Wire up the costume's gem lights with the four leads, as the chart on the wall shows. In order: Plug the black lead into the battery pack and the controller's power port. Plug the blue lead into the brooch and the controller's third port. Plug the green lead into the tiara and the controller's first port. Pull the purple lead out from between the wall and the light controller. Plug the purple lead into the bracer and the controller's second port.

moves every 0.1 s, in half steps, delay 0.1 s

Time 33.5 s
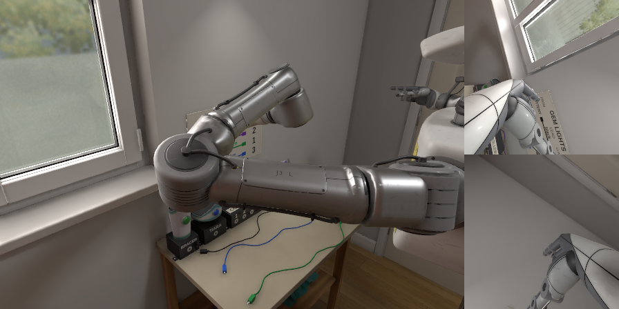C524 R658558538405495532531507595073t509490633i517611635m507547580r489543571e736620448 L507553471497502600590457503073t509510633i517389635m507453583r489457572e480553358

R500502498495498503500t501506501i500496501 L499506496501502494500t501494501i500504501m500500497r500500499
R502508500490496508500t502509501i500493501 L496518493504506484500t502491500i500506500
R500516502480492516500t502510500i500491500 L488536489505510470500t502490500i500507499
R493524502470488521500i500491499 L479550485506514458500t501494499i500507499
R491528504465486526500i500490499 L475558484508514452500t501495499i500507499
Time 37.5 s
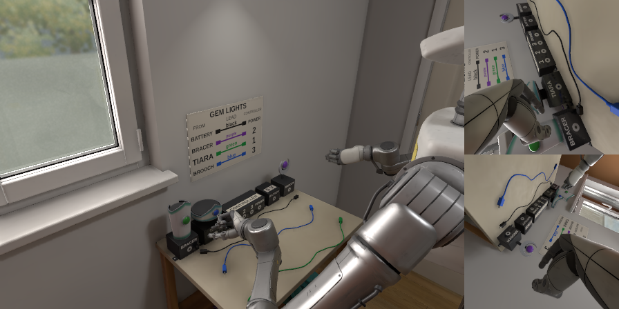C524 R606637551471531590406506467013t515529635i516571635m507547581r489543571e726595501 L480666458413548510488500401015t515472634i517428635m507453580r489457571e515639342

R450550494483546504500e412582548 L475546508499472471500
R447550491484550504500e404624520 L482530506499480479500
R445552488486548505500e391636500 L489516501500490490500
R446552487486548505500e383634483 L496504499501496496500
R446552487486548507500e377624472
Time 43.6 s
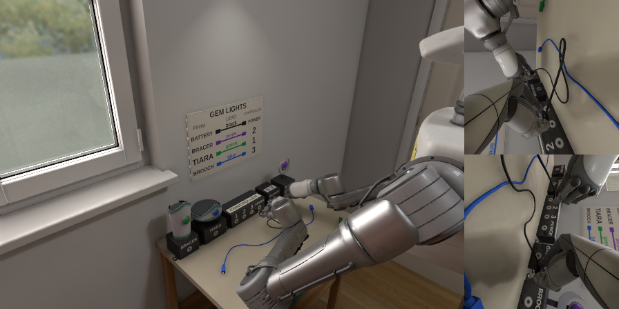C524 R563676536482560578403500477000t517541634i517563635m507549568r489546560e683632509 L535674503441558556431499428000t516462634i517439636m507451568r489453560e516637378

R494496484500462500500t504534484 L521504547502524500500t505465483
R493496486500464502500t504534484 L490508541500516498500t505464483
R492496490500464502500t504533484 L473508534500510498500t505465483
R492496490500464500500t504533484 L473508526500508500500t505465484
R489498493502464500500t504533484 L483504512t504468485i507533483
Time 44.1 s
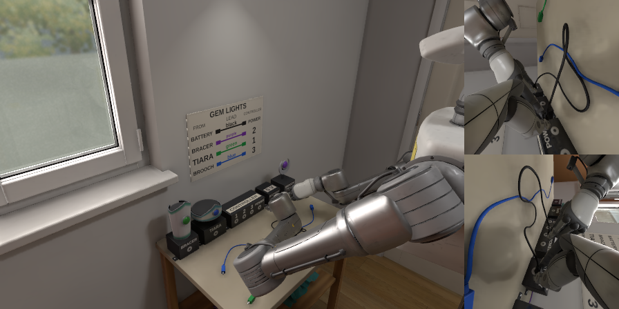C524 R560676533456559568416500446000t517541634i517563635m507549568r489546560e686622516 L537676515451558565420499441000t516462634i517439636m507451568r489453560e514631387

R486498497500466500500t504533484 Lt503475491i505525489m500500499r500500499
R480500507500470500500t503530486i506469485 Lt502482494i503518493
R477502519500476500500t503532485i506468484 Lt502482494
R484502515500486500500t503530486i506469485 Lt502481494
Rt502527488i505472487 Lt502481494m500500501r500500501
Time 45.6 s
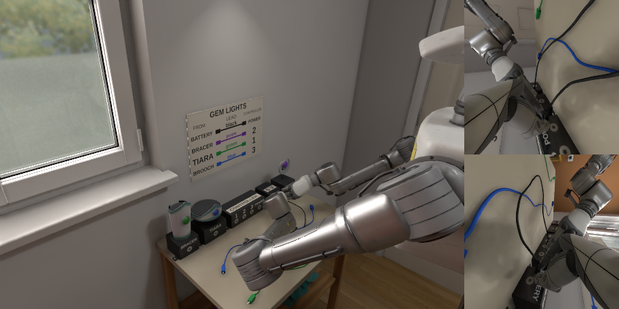C524 R554676534439559553434500425000t517539635i518563636m507549568r489547560e681615523 L535676516452558566419499442002t516463635i517439636m507451568r489453560e514630387

R498506500t502517494 L498506500
R495518503t502517494 L497520503500496498500
R493526504500502498500t502517494 L495526505500492498500
R492524506t502516494 L495524505500494500500
R490514506t502516494 L494516507500496500500
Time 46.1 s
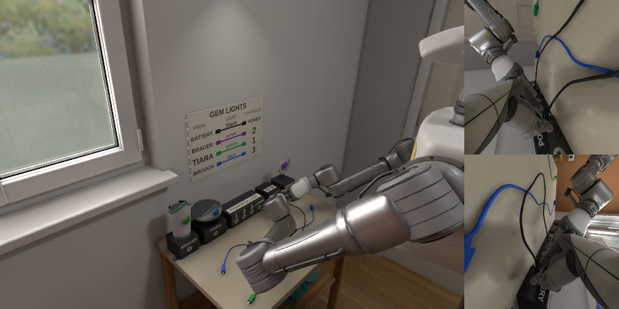C524 R553681535440559554433500425000t517540635i518563636m507549568r489546560e679618522 L534681517450559564421500439002t516463635i517439636m507451568r489453560e518634388

R492504508 L490506506
R492500506 L492498506
R492498506 L492496506
R490496506 L490498508t503479492i503519492
R489498510t503518494i502482493 L487500509t503476491i504523491
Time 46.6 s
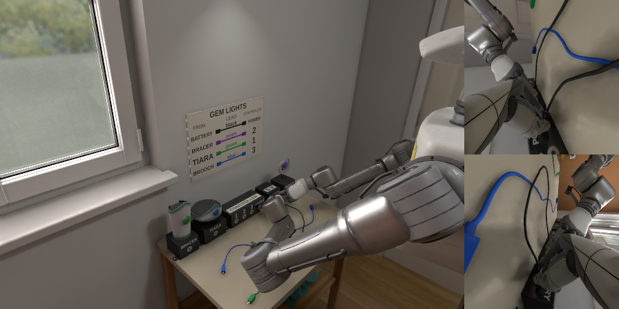C524 R551682537440559554433500426000t517540634i518563636m507549568r489546560e676618523 L533682519450559564421500438002t516463635i517439636m507451568r489453560e519634390

R488500514t503521492i503479491 L484500513t504473489i505526489
R486502515t503525491i503475489 L482500514t504470488i506530486
R486500515t504528489i503472487 L483500512t505469486i506535482
Rt505531486i502470484 L487502509t505466484i508537480
Rt504535483i503468483 Lt504466484i508537480
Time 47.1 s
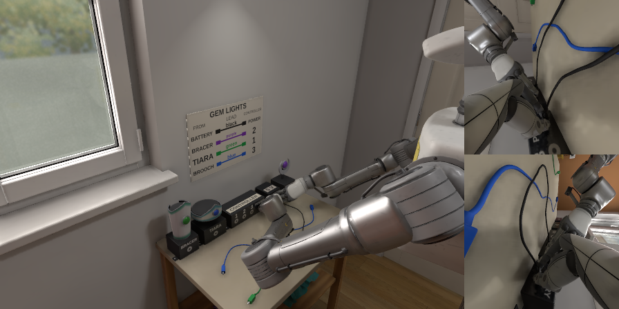C524 R550682538440560553433500425000t517540634i518563635m507549568r489546560e675618523 L531682521450559564421500438000t517461634i517439636m507451568r489453560e519633392

Rt504535483 Lt504466484
Rt504534483 Lt504466484
Rt504532485i506469484 Lt504467485i507535481
R495500505t501516494i502484494 L490502506t501484494i503518493
R498498500t500499500i500499500 L496500501t500500499i499500500
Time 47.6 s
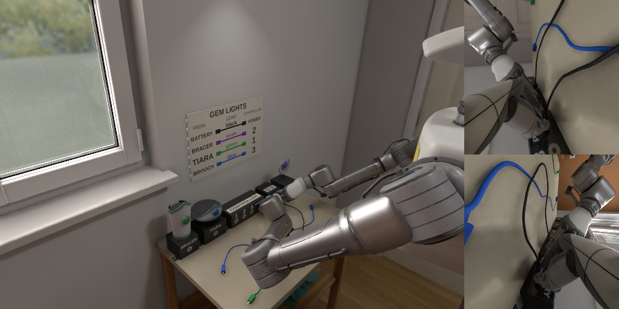C524 R550682539440560554433500425000t517541634i517564635m507549568r489546560e674618523 L531682521450559564421500438000t517462634i517439636m507451568r489453560e519633392

R500498498i501500500 L498500500t500501500i500499500
R500498498t500499500 L499500498
R501496496i500500499 L501498496i500500499
R503496495t500499500i500501500 L503496495t500500499i500499500
R506486491t499495500i499505500m500500501r500499501 L506484491t499504499i499495499m500500501r500501501
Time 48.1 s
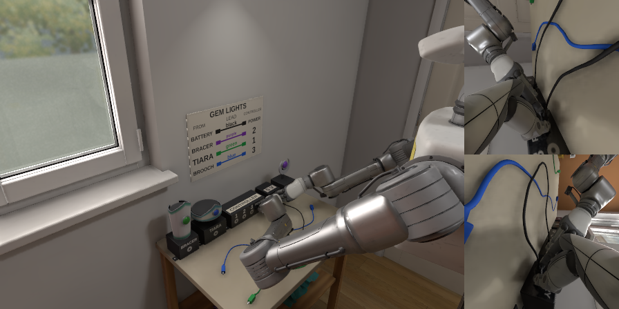C524 R550682539440559554433500426003t517538634i517566635m507549568r489546560e675618523 L531683521450559563422500438004t516464634i517436636m507451568r489453560e519633391

R509470488t498489500i499509500m500498504r500498505 L509468488t499508500i499490499m500502504r500502505
R517458482500504500500t499491500i499507500m500497506r500497507 L516460483500490500500t498509500m500503506r500503507
R526454471500510500500t499495500i499502500m500500506r500498507 L526460478500476500500t499505501i500495500m500500506r500502507e516520492
R535460467500516500500t500499500m500500507r500500505 L526464471502468500500t500501500m500500504r500501505
R540472471500522500500r500500503 L519468466502464500500t500499500r500500504
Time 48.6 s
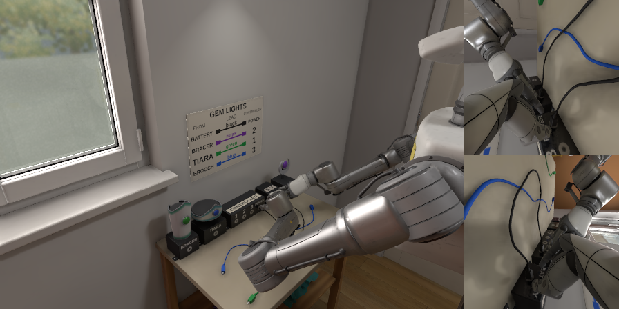C524 R555673534444560558428500430016t515528634i516574636m507547576r489543569e682613524 L535674516441559556431500428017t515473634i516426636m507453575r489456569e520636388

R543486478500528500500r500500502 L507478465500462500500i500501500m499500502
R541496483498532500500m499501502 L494488466500460500500t500499500m499500502
R540502489500534500500 L486496464500460500500m500500502
R539506491500534500500e524536463 L481500462502460500500m500500502
R541508492500534500500m500500501e520534462 L477500461502462500500m500500503
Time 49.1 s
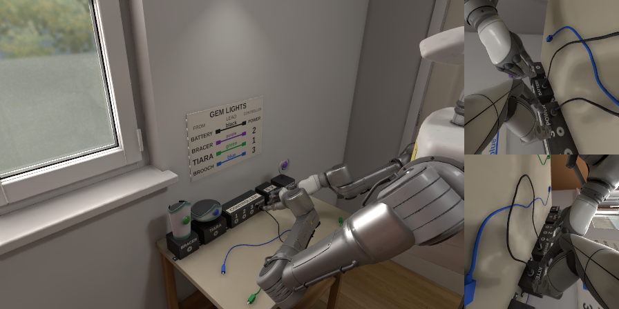C524 R567672530463561570411500454016t515528634i516574636m506547579r489543571e691621515 L533671506426559532461501408015t515471634i517427636m507454578r489456571e533646385

R541506492500536500500 L475502461500462500500
R541506494500536500500 L475504461500460500500m500499502
R541508494500536500500 L475504461500460502500
R541512494500534498500 L475502461500462502500
R539516493500532498500 L473502460500462500500e526508511
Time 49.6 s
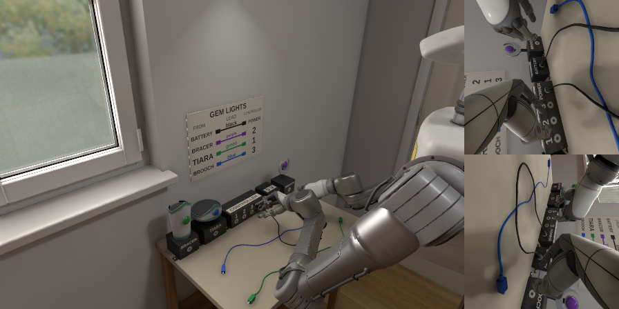C524 R580675529488562578401500485015t515528634i516574636m507547580r489543571e695630504 L526672495420559505495501400016t515471634i517427636m507453580r489456571e542651384

R534520494500528500500 L472502462500460500500e523506514
R530524495502522500500 L472504462500460500500
R521520497502514499500 L473502460500462500500
L473502460500462500500
R501502496500502500500 L472502462500460500500
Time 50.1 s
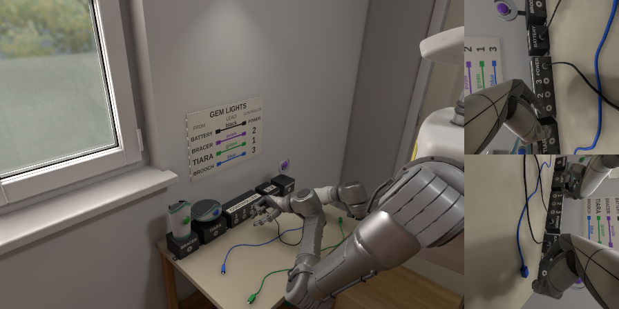C524 R587680529501562579400500501015t515528634i516574636m507547580r489543571e697636496 L519672484423560480526502403016t515471634i517427636m507453580r489456571e549652386

L470502462498460500500
R500498498 L471502460498462500500e499490520
L471504460500462500500e483484518
L468502461500462500500e489486520
L469502459500462500500e495490521
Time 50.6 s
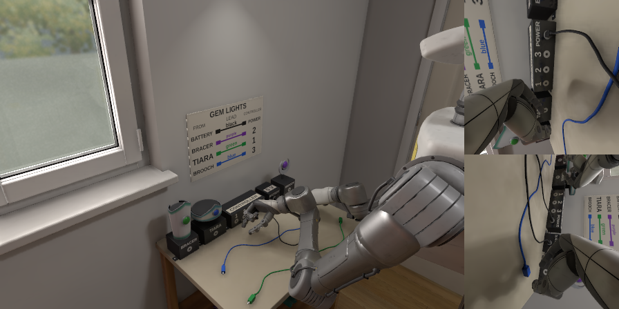C524 R587680529501562579400500502015t515528634i516574636m507547580r489543571e697636495 L511674473435561454559501419016t515471634i517427636m507453580r489456571e549650391

L471500460500462500500e491488520
L471500460500462500500e485486521
L471502460500462500500e487486519
L469502459500462500500e485484519
L469502459500462498500e487484517
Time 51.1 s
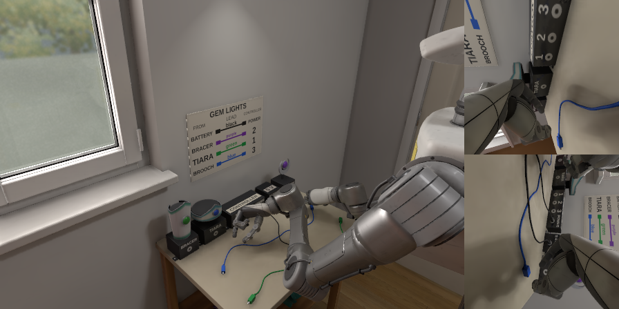C524 R587680529501562579400500502015t515528634i516574636m507547580r489543571e697636495 L503674462455561435583501444016t515471634i517427636m507453580r489456571e546647395

L469502459500462500500e484484517
L469504459500464500500e496490517
L465506456500464500500e514496520
L466510454500462498500e521496522
L465516450500462498500e517494523
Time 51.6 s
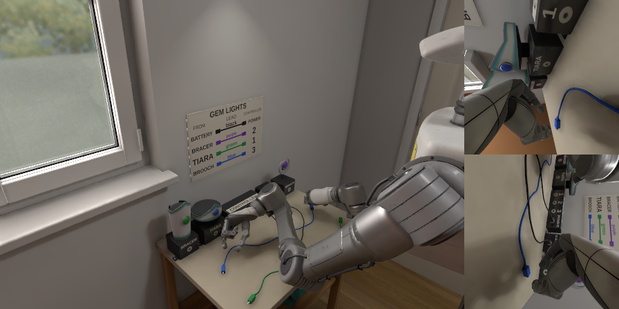C524 R587680529501562579400500502015t515528634i516574636m507547580r489543571e697636495 L494676450485562423598500481016t515471634i517427636m507453580r489456571e546645399

L468518455500468500500e510492519
L473516460500472500500e502490517
L482510473500482500500e499492514
hold
L499500496500500502500
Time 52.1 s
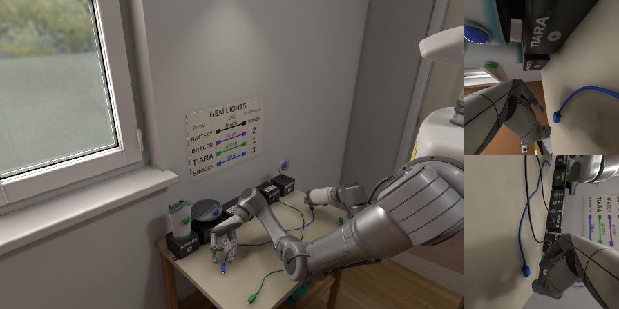C524 R587680529501562579400500502015t515528634i516574636m507547580r489543571e697636495 L489680442502562422600499502016t515471634i517427636m507453580r489456571e547644402

hold
hold
L500498498
R499500498 L500502498
R499512498500504500500 L500514498e494498500
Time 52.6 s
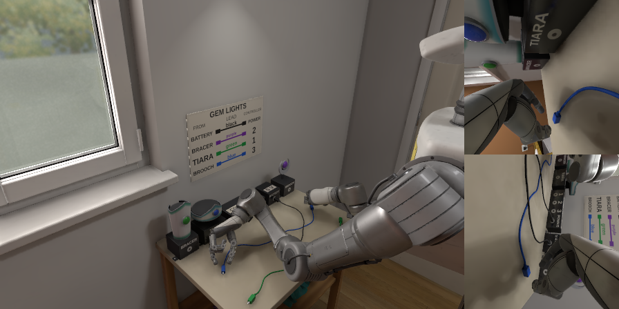C524 R587680529501562579400500502015t515528634i516574636m507547580r489543571e697637495 L489680442501562421600500502016t515471634i517427636m507453580r489456571e548644402

R499522498500506500500 L501528496500502500500t500499500i500502500e488498497
R497522495 L501532496t501496500i500505500e490498498
R499520496500502500500t500502500i500497500 L501526496i500505500e495496503
R500518498t501505500i501494500 L500512498t501496500i500506500e497496503
R500516498 L500504498t500497500i500506500
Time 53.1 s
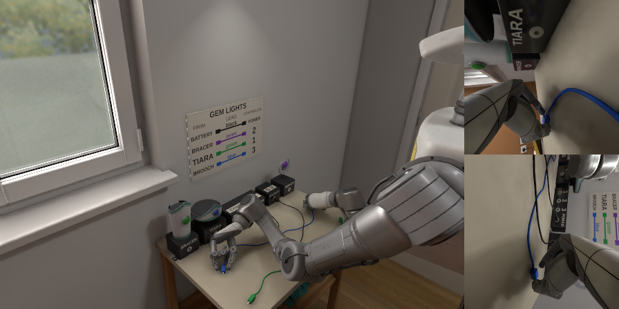C524 R586686529504562578400500505012t515530634i516571636m507547580r489543571e695640492 L489687442501561421600500501009t516467634i517432636m507453581r489456571e546643401

R500508498t500504500i500494500 Lt501497501i501506500
Rt501504500i500494500 Lt500497500i501508499
Rt501504500i501493500 Lt501496500i501508499
Rt501504500i501492499 Lt501495500i501508499
Rt500504500i501491499 Lt500498500i501505499
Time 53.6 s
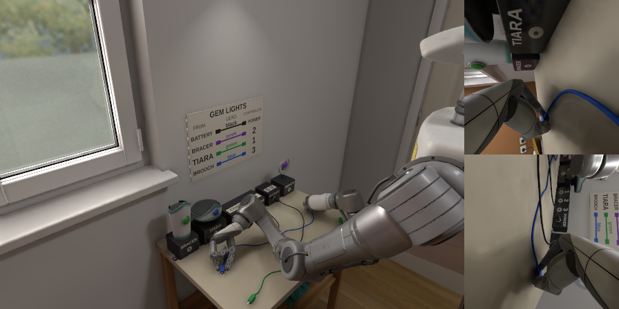C524 R586687529504562579400500505003t516537634i517565637m507547580r489543571e695640492 L489687442500562421600501501003t516464635i517437637m507453581r489456571e546643402

Rt500500499i501493499 Lt501485495i503518493m500500498r500500498
Rt501513496i503483494m500500498r500500499 Lt503473488i506529485m500500496r500500497
Rt503526489i506471486m500500496r500500497 Lt504466484i507535481r500500497
Rt504534484i507465481 Lt504467484m500500497r500500497
Rt504534484m500500497r500500497 Lt503467484i507535481m500500497r500500497
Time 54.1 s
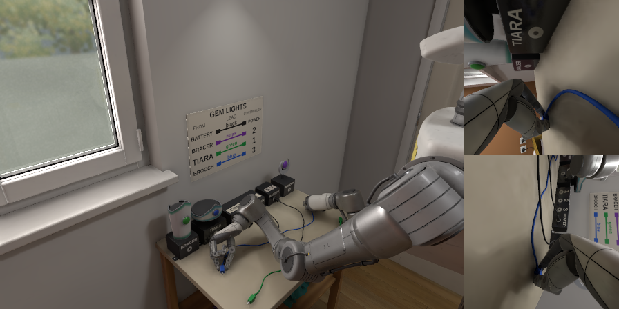C524 R586687529504562579400500505000t517538634i517561636m507547577r489543568e695640492 L489687442501562421600501501000t517461634i517438636m507453577r489456567e546643402

R502496499t504533485m500500497r500500497 L502496499500502498500t503468485m500500497r500500497
R501476502500496498500t504533485m500500497r500500497 L509478506500510498500t503468485m500500497r500499497
R498456508502488499500t504533484m500500497r500501497e509468537 L515458514500520500500t503471487i506532484m500500497r500499497
R494452515502480500500t503526489i505473487m500500497r500501497 L524446520500526500500t502479492i504524490m500500497r500499497
R495460521500472500500t502518494i503481492m500500497r500501497 L527446525500530500500t502479492m500500497r500499497
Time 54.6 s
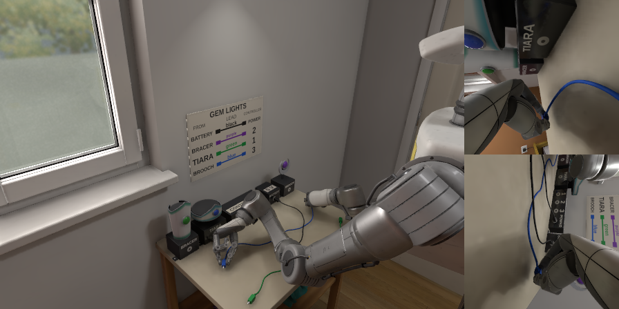C524 R586680531498561579400500497000t517538634i517561636m507547572r489544564e697634498 L492680445491562422599500488000t517461634i517438636m507452572r489455562e546646398

R493474527500466500500t501517494m500500497r500501497 L526462527500534502500t502475490i505529487m500500497e491506479
R493484529501464502500t502517494m500500497 L527480525500536502500t503472488i506532484m500500497r500499499e485506476
R493492529501462502500t502521492i504478490m500501497r500501499 L527494525498536500500t502475490i505528487m500499498r500499499e493510478
R492494531502460500500t503524491i505474489r500502499 L528498528500536500500t503472488i506531485
R492494533500460500500t503527489i504471486 L528498528500536500500t502480492i504523490m500499499
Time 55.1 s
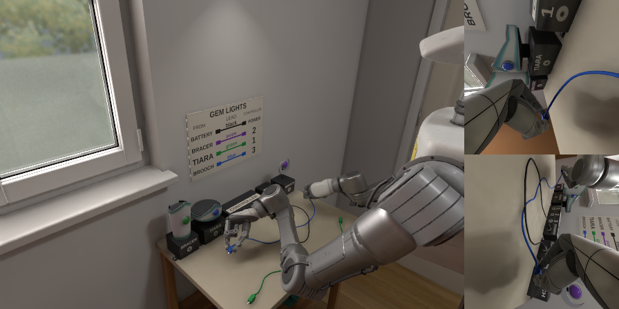C524 R583677539471560575407500464000t517538634i520561636m507548568r489546560e702619509 L498675453465561429590501456000t517462634i517439636m507451568r489453560e545649392

R492494533500462500500t504530487i503468484 L528498528500536500500t501483494i503520492
R492494533502462500500t504533484i506466481 L528498528500536500500t501483494i503520492
R492494533501462502500t505533484 L528498528500536500500t502483494
R488496532500466500500t504533485 L528498528500538500500t502479492i504523490e483500479
R484498531500472500500t504533485i506466482 L529498526502538500500t502483494i504520492e475498477
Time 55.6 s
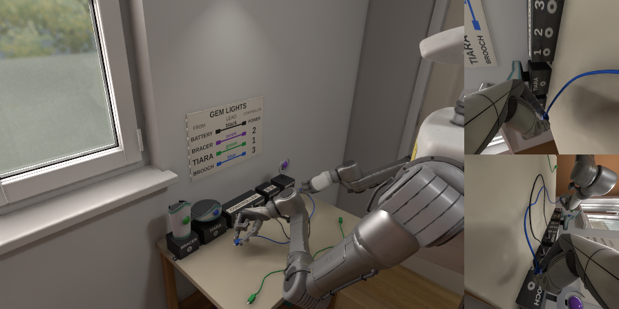C524 R578675549446559560426500433000t517538634i518561636m507548567r489547560e701612515 L506674463440560447567501425001t517462634i521439636m507451567r489453560e544651386

R478500532500478500500t504533485 L527498525502538500500t502479492i503523490e479498478
R477502527500486500500t504530487i505470485 L527498525500536500500t503476491i501526488e484500482
R486500515500494500500t503522492i504477490m500501499 L526498527500536500500t503473489i504529486
Rt502515495i502483494r500500499 L526498527500536500500t503476490i505526488
L527498525500538500500t502479492i504522490
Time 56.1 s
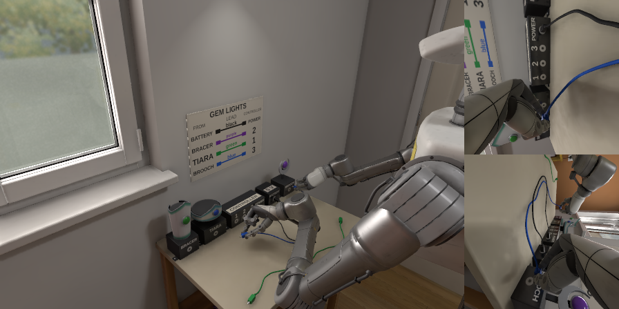C524 R575676554441559554432500426001t516538634i517562636m507549567r489547559e695612519 L513674472425560470537501407001t517462634i518439636m507451567r489453560e539651380

R501498496t503516495m500500501 L527498525500538498500t503476490i505526488
Rr500500501 L525498525500538498500t504473489i504529486
L524498527502538500500t504469487i504532484
L522498526502536500500t505466484i507534481
L523496524500536500500t505466484e479492486
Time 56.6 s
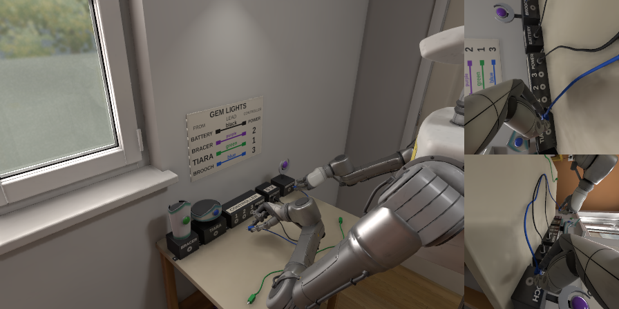C524 R575676553441559555432500426001t516538634i517561636m507549568r489547560e695612519 L519674480420559495507501400001t517462634i517439636m507451567r489453560e533649376

L525498525500538500500t505466484
L524498527500538500500t505466484
L522498526500538498500t505466484i507534482
L520498526500538498500t505466484
L520498526502538500500t505467484
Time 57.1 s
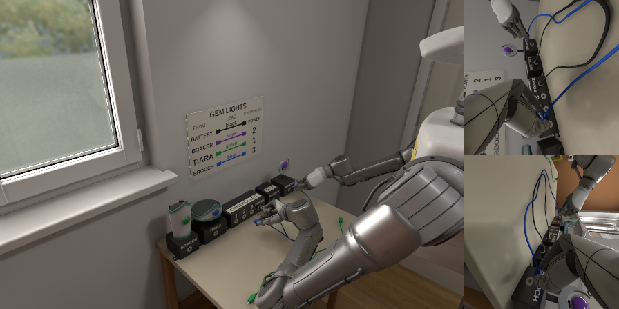C524 R575676553441559555432500426001t516538634i517561636m507549568r489547560e695612519 L526674489423559523472500404001t517462634i517439636m507451567r489453560e526645373

L520496526502538500500t505467484
L520498526500538500500t505467484
L516498527500536500500t505467484
L512500528500536498500t504467484i507535481
L501500529500536498500t504467484
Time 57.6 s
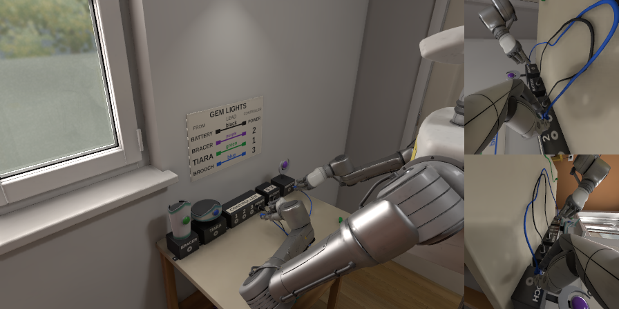C524 R575676553441559555432500426001t516538634i517561636m507549568r489547560e695612519 L532674497434559547441500419000t517461634i517439636m507451567r489453560e516638374

L486506533500534500500t505467484
L473508534500528500500t505467484
L468508531500522500500t505467485
L471506526500518498500t505467485
L482504514500510498500t505467484
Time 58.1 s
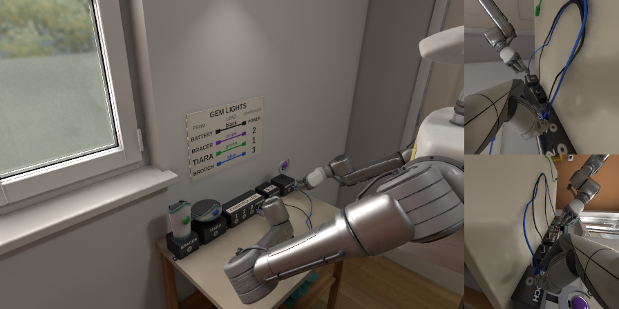C524 R575676554441559555432500426001t516538634i517561636m507549568r489547560e695612519 L527676507448559562423500436000t517462634i518439636m507451567r489453560e508628379

Lt504471487i506531484
Lt503479492i504524490
L501496496t502485495i503517493
R500500498 L500500498
R496514501499498498500 L498514501498498500500i502518493
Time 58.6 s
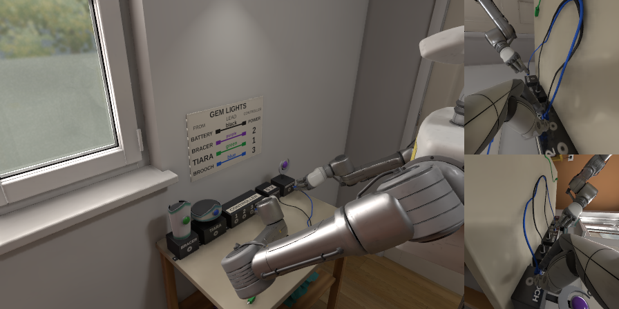C524 R575677553441559555432500426001t516538634i517561636m507549568r489547560e695612519 L526677508449559563423500437002t516462634i518439636m507451567r489453560e508628380

R493524504 L495526503
R492524508499500498500 L493526504499498498500
R492518508499500498500 L491518504499498498500
R492508506 L490506506
R494500507 L492500506
